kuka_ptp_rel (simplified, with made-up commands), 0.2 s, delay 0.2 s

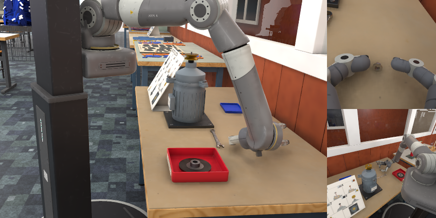R joints 65 78 5 78 35 85 -102, 509 -333 30, 63 66 -42, 77 -61 20, 32, tips 0 -30 159, 30 124 157, 0 25 160, -30 124 157. Torso joints 764. Base. Camera -400 -1036 488, 55 78 -31, 82 -57 4

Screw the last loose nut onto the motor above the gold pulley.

PTP_REL {A1 -3.73, A2 -6.36, A3 -2.31, A4 7.49, A5 6.88, A6 -10.77, A7 2.83}
